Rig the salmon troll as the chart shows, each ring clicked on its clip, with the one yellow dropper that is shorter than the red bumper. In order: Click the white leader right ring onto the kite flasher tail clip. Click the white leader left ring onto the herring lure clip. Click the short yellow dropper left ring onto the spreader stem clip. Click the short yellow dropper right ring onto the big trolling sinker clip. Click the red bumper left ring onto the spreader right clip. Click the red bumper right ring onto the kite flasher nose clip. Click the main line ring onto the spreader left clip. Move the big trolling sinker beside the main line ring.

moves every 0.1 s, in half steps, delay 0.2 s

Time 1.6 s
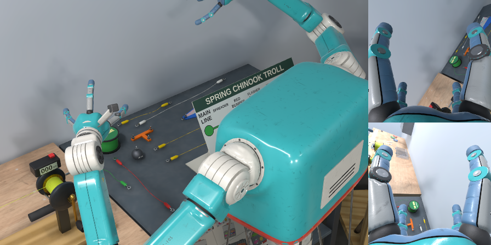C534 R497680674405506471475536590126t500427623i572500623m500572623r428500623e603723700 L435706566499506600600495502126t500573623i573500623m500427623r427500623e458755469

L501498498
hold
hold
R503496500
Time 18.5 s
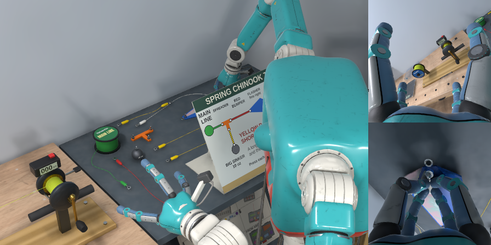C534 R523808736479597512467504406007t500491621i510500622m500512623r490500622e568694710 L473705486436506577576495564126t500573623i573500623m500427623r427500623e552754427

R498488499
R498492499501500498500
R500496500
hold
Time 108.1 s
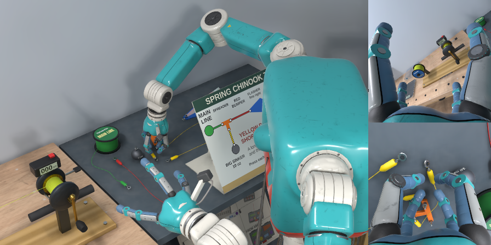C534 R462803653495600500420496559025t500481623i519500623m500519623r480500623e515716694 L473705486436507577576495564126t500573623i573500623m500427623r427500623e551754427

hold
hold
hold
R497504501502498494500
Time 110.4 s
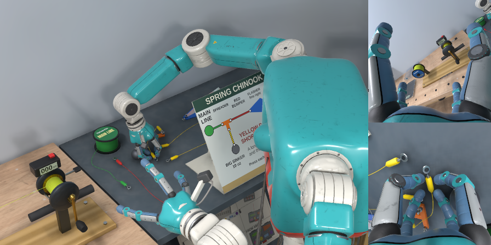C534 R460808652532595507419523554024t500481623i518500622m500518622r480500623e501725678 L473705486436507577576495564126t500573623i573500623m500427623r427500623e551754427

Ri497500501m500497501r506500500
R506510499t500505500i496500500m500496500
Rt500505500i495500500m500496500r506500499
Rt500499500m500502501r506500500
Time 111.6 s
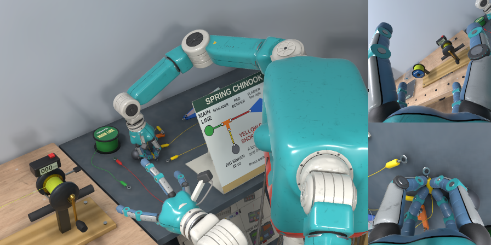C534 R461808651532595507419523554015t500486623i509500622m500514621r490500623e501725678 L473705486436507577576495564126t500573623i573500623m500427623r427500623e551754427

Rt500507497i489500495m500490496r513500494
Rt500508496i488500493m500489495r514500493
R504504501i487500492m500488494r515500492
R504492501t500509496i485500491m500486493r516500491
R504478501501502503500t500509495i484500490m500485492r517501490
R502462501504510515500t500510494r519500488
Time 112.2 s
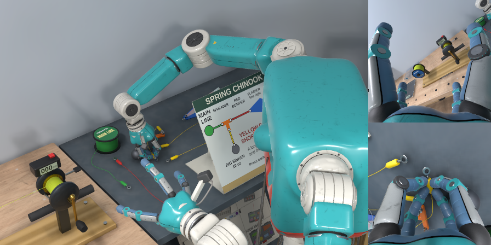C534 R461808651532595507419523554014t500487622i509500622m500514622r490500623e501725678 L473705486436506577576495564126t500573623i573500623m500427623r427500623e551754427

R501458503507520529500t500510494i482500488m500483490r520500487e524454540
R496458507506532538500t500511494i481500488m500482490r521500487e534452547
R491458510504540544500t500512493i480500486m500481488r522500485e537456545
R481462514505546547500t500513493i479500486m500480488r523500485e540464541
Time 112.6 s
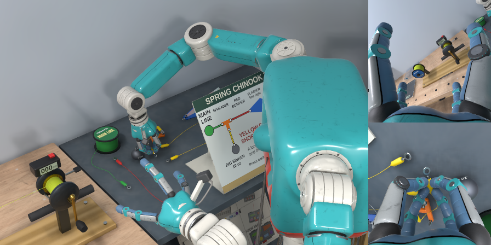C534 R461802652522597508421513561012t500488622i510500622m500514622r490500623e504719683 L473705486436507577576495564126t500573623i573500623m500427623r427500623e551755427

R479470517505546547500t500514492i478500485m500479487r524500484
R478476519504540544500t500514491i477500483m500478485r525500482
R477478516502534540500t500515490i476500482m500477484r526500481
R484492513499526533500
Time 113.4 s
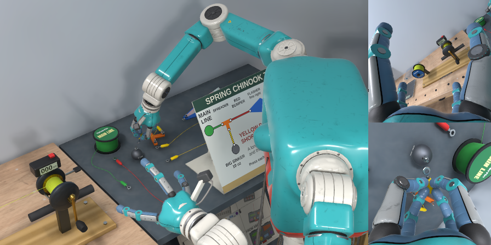C534 R452793658469594514467476591012t500488621i509500622m500514622r491500623e516711695 L473705486436507577576495564126t500573623i573500623m500427623r427500623e551754427

hold
hold
hold
hold
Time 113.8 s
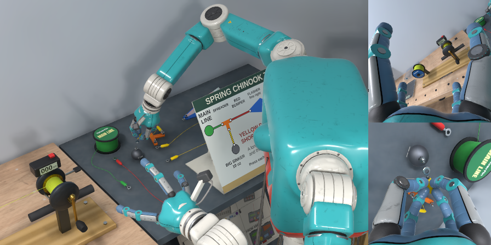C534 R451793658468593514469475592012t500488621i509500622m500514622r491500623e516712695 L473705486436507577576495564126t500573623i573500623m500427623r427500623e551754427

hold
hold
R499502494502500504500
R498506489505500511500
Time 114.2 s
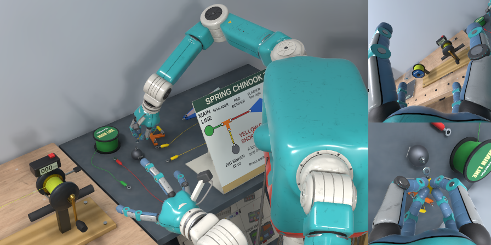C534 R451793658468594514469475592012t500488621i509500622m500514622r491500623e516712695 L473705486436507577576495564126t500573623i573500623m500427623r427500623e551754427

R498510489505500511500
R499510494503500507500
R501510498502500504500
R503510499
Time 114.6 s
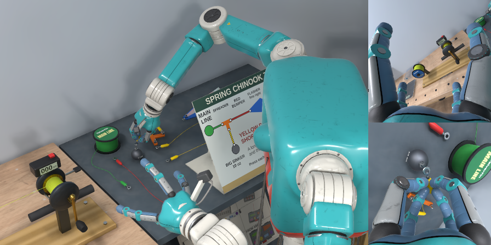C534 R450795656463591517470471591012t500488621i509500622m500514622r491500623e515713694 L473705486436507577576495564126t500573623i573500623m500427623r427500623e551754427

R501510498
R500510500
R502506501
Rt500516490i474500481m500475483r527500479
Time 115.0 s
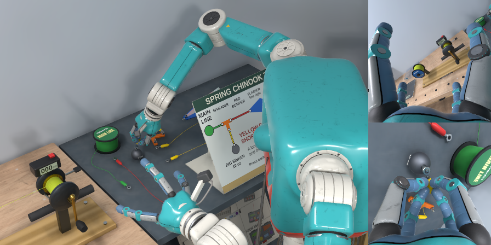C534 R450797656461591518471470591012t500488621i509500622m500514622r491500623e515715694 L473705486436507577576495564126t500573623i573500623m500427623r427500623e551754427

Rt500518488i472500477m500472480r530500476
Rt500520486i469500474m500470476r533500472
R502502501t500523483i466500469m500466472r536500467
R502506501508500496500t500524482i465500467m500465470r537500465
R500510500516500491500i464500466m500465469r537500464e476502479
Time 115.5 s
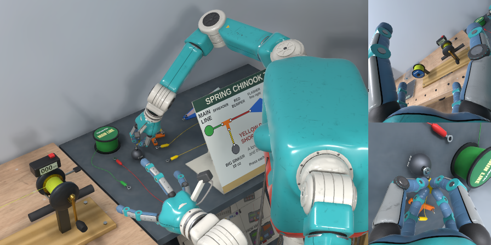C534 R450798656461590517471470591012t500488621i509500622m500514622r491500623e515716694 L473705486436507577576495564126t500573623i573500623m500427623r427500623e551754427

R499512497518500491500t500524482e470504473
R501514498518500491500e471510471
R503516499518500491500e473510472
R503518499516500491500
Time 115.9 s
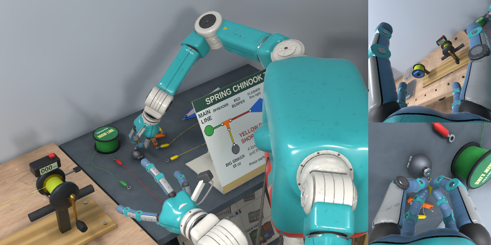C534 R450799655464590524470464588011t500489621i509500622m500513622r491500623e511716691 L473705486436506577576495564126t500573623i573500623m500427623r427500623e551754427

R503518499512500493500
hold
R503518502503500495500
hold
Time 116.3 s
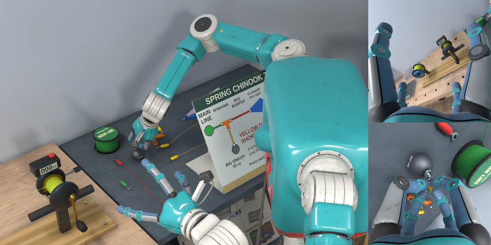C534 R450799655467588533469457585010t500490620i510500621m500513622r491500623e508716687 L473705486436506577576495564126t500573623i573500623m500427623r427500623e551754427

R505512503493500500500
R504504505484500506500
R504492505484500506500
R503482502488500504500
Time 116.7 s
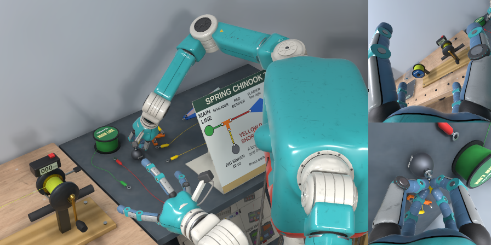C534 R450799655467589531469459586010t500490620i510500621m500513622r491500623e508716688 L473705486436506577576495564126t500573623i573500623m500427623r427500623e551754427

R502482501493500503500
hold
R502492501
hold
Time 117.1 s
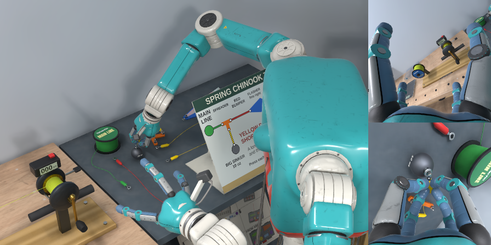C534 R450798656464591522470466589010t500490620i510500622m500513622r491500623e513715692 L473705486436507577576495564126t500573623i573500623m500427623r427500623e551754427

hold
R501496498
R503496492499504502500
R507494486499510502500
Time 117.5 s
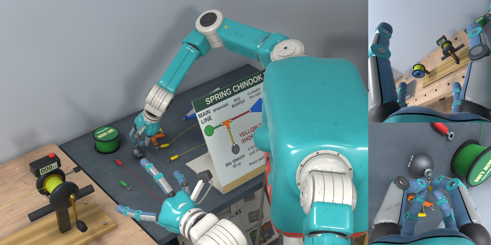C534 R450798656464590522470466589010t500490620i510500622m500513622r491500623e513715692 L473705486436507577576495564126t500573623i573500623m500427623r427500623e551754427

R513494480500516500500
R516494477500518500500
R523492480500520500500
R529492486500522500500
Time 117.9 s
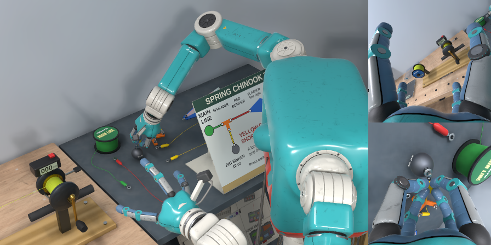C534 R452797654465590525476466591010t500490620i510500622m500513622r491500623e511716691 L473705486436507577576495564126t500573623i573500623m500427623r427500623e551754427

R531494490500522500500
R532496495500522500500
R529500500499520502500
R526502501499516502500
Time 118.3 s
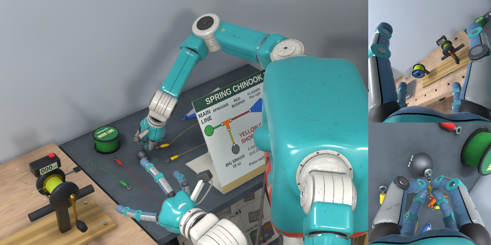C534 R457797650469590530491466594010t500490620i510500622m500513622r491500623e510717689 L473705486436507577576495564126t500573623i573500623m500427623r427500623e551754427

R521502502500514500500e500502500
R516500501500512500500e498498499
hold
hold
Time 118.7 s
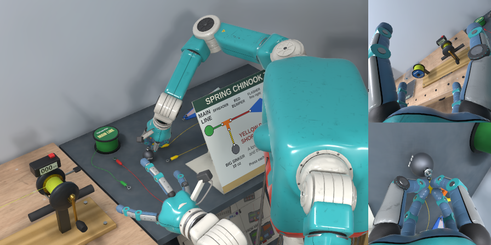C534 R462798651473590533503466594010t500490620i510500622m500513622r491500623e510718690 L473705486436507577576495564126t500573623i573500623m500427623r427500623e551754427

hold
R502500501t500519488i469500474m500471478r532499474
R500506500t500512493i478500485m500480487r522500485
Rt500504498i492500496m500493497r508500496
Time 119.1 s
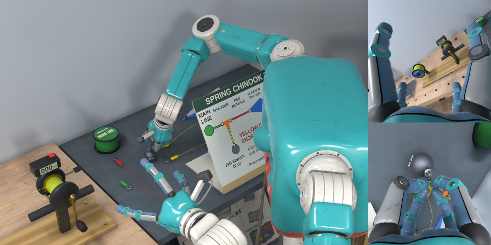C534 R463798651474590534506466594010t500490620i510500622m500513622r491500623e510718689 L473705486436507577576495564126t500573623i573500623m500427623r427500623e551754427

R503498499t500499500i501500500m500501500r499500500
Rt500498500i502500500m500502500r498500500
R503500499t500497500i503500500m500504500r497500500
Rt500497500i503500500m500504500r496500500
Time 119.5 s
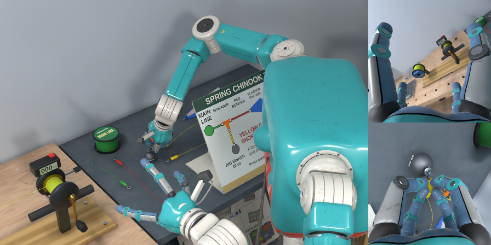C534 R463799651474590534506466594013t500488621i511500623m500514623r489500623e510719689 L473705486436507577576495564126t500573623i573500623m500427623r427500623e551754427

hold
Rt500500499i502500500
Rt500502499i502500499
hold
R500494500t500501500
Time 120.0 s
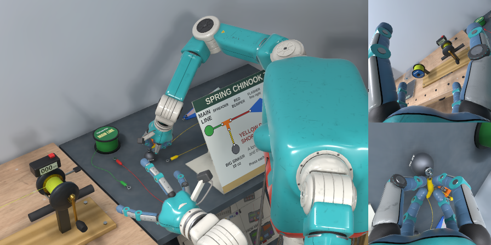C534 R463799651474590534506466594019t500486620i515500622m500518622r485500623e510719689 L473705486436507577576495564126t500573623i573500623m500427623r427500623e551754427

R500480500501496498500i500500501
R500464500501490496500t500497502i503500501m500501500r495500500
R500460500502476489500t500495502i503500501
R500464500503460481500t500495502i503500501m500501501
R497466501504446476500m500501501
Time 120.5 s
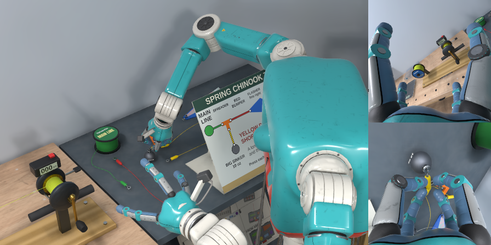C534 R463796651474591534502466594019t500486621i516500622m500518622r484500623e511717690 L473705486436507577576495564126t500573623i573500623m500427623r427500623e551754427

R494464501502436475500t500498501e510462507
R491466499500432476500i501500500e510462507
R487468498498430477500
R482474498499430480500t500499500
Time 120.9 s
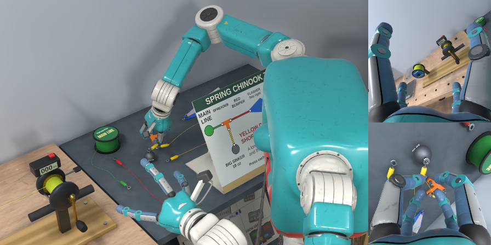C534 R463789651478594527462466586025t500481623i519500623m500520623r481500623e512709692 L473705486436507577576495564126t500573623i573500623m500427623r427500623e551754427

R478480497500430483500
R478486497500428486500
R476488496501426488500
R476490496501426491500e493492493
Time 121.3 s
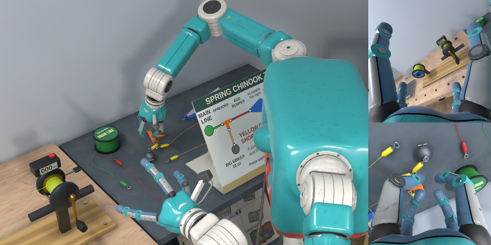C534 R459784650481597516420476555026t500480623i520500623m500520623r480500623e514705693 L473705486436507577576495564126t500573623i573500623m500427623r427500623e551754427

R475492495503428492500
R475494495506428494500
R476496496507426497500
R477496494507426497500
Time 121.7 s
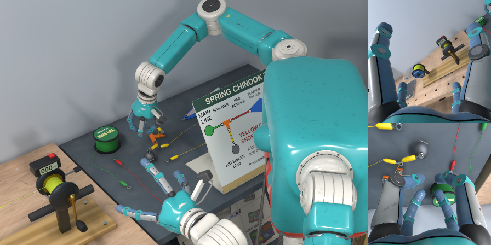C534 R453782649483598507402482506026t500480623i520500623m500520623r480500623e513704692 L473705486436507577576495564126t500573623i573500623m500427623r427500623e551754427

R477496494508428498500
R477498494510428500500
R476498496513428499500e486498485
R478500497514428500500
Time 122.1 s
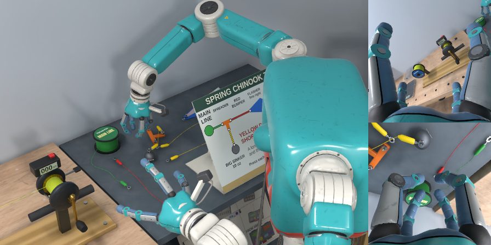C534 R448782647482598502413486454026t500480623i520500623m500520623r480500623e511705690 L473705486436507577576495564126t500573623i573500623m500427623r427500623e551754427

R477498494513428499500
R477502494514428497500
R476502496516428498500
R477504494514428497500
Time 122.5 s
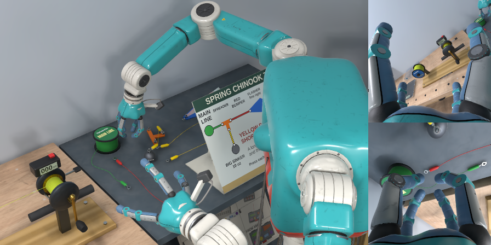C534 R443782646482598502449492414026t500480623i520500623m500520623r480500623e508705687 L473705486436507577576495564126t500573623i573500623m500427623r427500623e551754427

R479506495515428496500
R479508495513428495500e479504474
R479512495513428492500
R483516496513428492500
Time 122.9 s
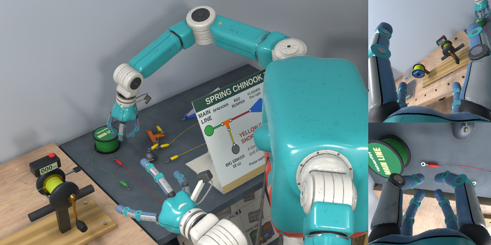C534 R438783645483599503500503400026t500480623i520500623m500520623r480500623e504708683 L473705486436507577576495564126t500573623i573500623m500427623r427500623e551754427

R488520497511428491500
R491524499508428488500
R494526498505428489500
R496528499503428488500
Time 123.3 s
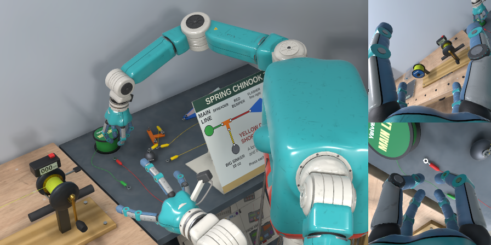C534 R434787645488599504551510414026t500480623i520500623m500520623r480500623e500711677 L473705486436507577576495564126t500573623i573500623m500427623r427500623e551754427

R497528501502430489500e487524479
R500530500500436490500e490520479
R500526500498444492500
R502522501499454494500
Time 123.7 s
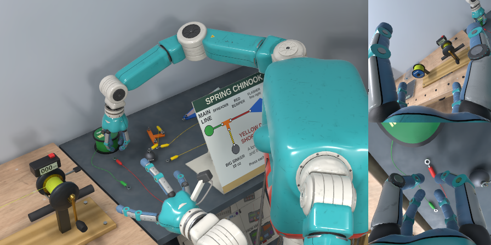C534 R433794644496600502588505452026t500480623i520500623m500520623r480500623e497716673 L473705486436507577576495564126t500573623i573500623m500427623r427500623e551755427

R502520501499466497500
R500508500498480499500
hold
hold
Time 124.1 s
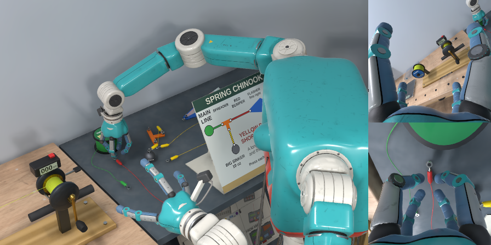C534 R433799644500600500599500484026t500480623i520500623m500520623r480500623e496721670 L473705486436507577576495564126t500573623i573500623m500427623r427500623e551754427

hold
hold
R504510498
R507522497
R507526497
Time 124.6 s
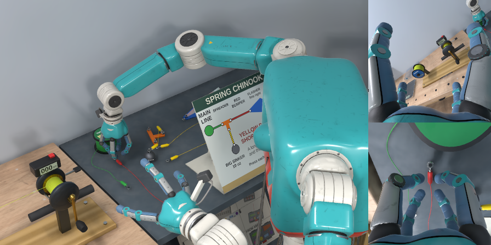C534 R433800644500600500599500488026t500480623i520500623m500520623r480500623e496721670 L473705486436507577576495564126t500573623i573500623m500427623r427500623e551754427

R503522499
R503520499
R502516501
R502512501
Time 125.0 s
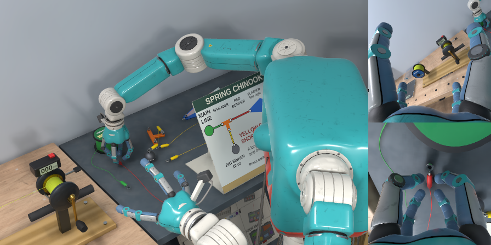C534 R433805644500600500599500488026t500480623i520500623m500520623r480500623e496724669 L473705486436507577576495564126t500573623i573500623m500427623r427500623e551754427

R503508499
hold
hold
Rm500501500
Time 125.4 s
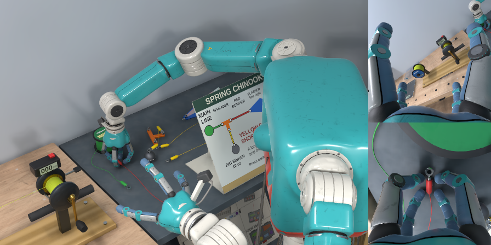C534 R433808644500600500599500488026t500480623i520500623m500519623r481500623e496726668 L473705486436507577576495564126t500573623i573500623m500427623r427500623e551754427

Rr499500500
Rt500504500i496500500m500496500r504500500
Ri495500500m500495500r505500500
Rt500504500i495500500m500495500r505500500
Rt500504500i495500500m500495500r505500500
Rt500504500i495500500m500495500r505500500
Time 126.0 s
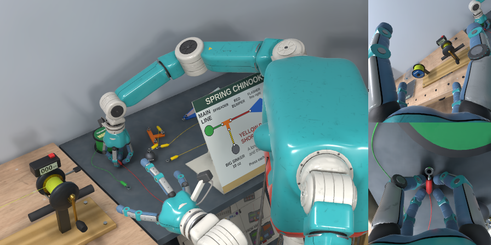C534 R434808644500600500599500488019t500483623i516500623m500516623r484500623e496726668 L473705486436507577576495564126t500573623i573500623m500427623r427500623e551754427

Rt500501500i498500499m500499499r501500499
Rt500509495i485500492m500485492r515500492
Rt500518488i473500481m500473481r527500481
R500498500t500524482i467500472m500466472r534500472
R500498500t500522484i468500474m500468474r532500473
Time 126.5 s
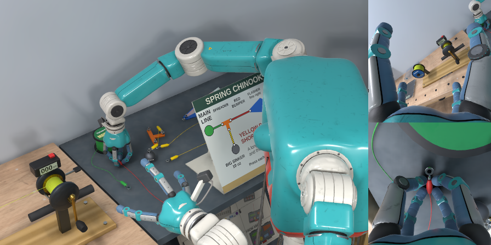C534 R434808644500600500599500488014t500486623i513500623m500513623r486500623e496726668 L473705486436507577576495564126t500573623i573500623m500427623r427500623e551754427

Rt500520486i470500475r531500475
Rt500518488
hold
R500496500
R500484500
R502466501501504503500
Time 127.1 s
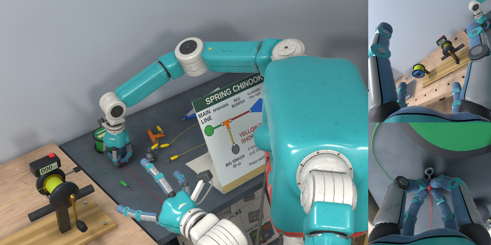C534 R433809644500600500599500488007t500490620i511500622m500511622r489500621e496726668 L473705486436507577576495564126t500573623i573500623m500427623r427500623e551754427

R502448504499520509500
R501438506496536517500e519450544
R499436519495548528500
R500442532495554535500
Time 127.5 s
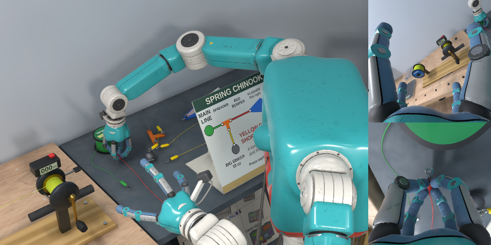C534 R433801644495600499597504478007t500490620i511500622m500511622r489500621e497722671 L473705486436507577576495564126t500573623i573500623m500427623r427500623e551754427

R501456544493558539500
R500470553491562535500
R503482560489566524500
R506488562484568513500
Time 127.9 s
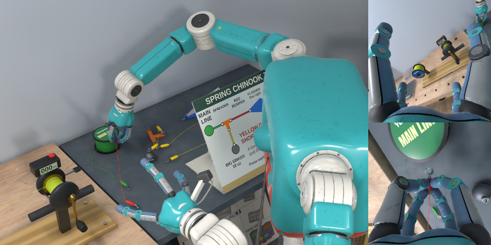C534 R432790652470595502577525441007t500490620i511500622m500511622r489500621e505712684 L473705486436506577576495564126t500573623i573500623m500427623r427500623e551754427

R512492564480568508500
R520494564479568505500
R526496561479568505500i469501474e531494526
R530498559477568502500e529494525
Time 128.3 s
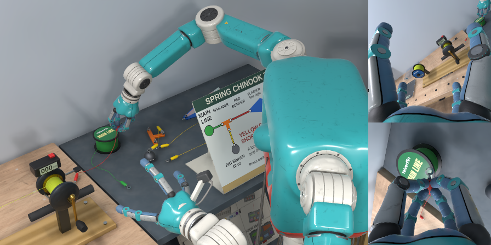C534 R434788666463593508536522409007t500490620i511500622m500511621r489500621e512711692 L473705486436507577576495564126t500573623i573500623m500427623r427500623e551754427

R533502554472564491500e525496520 Le502500501
R536506551467560480500
R536510546467554470500
R534516540463548465500
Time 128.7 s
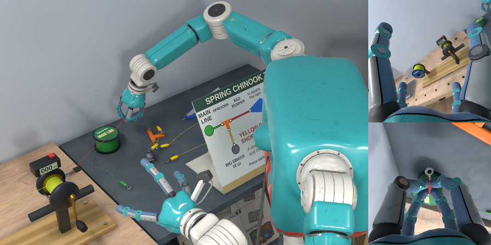C534 R440789678471595507489504401007t500490620i511500622m500511621r489500621e519710697 L473705486436507577576495564126t500573623i573500623m500427623r427500623e551754427

R527528528464542464500
R519538518469538467500t500517489i469501474m500469474r531501475
R510540509478534475500
R505536503487526484500
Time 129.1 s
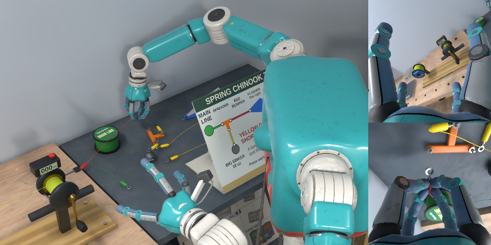C534 R447794685495599488454487412007t500490620i511500622m500511621r489500621e519714697 L473705486436507577576495564126t500573623i573500623m500427623r427500623e551754427

R502522501494514491500
R500506500
hold
hold
